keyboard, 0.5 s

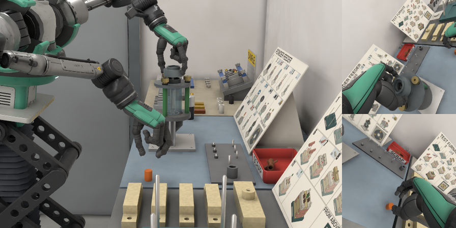R -48 399 1121, -2 100 0, 100 2 -7, 26, tips 15 27 125, 24 67 126, 6 67 126, -10 40 66, -21 39 59. L 6 242 1403, 2 100 1, -87 1 50, 33, tips 15 -16 124, 15 -81 125, 6 -45 63, -10 -43 56, -22 -42 51. Base. Camera 475, 0 26 97, 100 -1 0

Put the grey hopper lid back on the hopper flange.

R> a5 f9 s5 q2 L> f1 x15
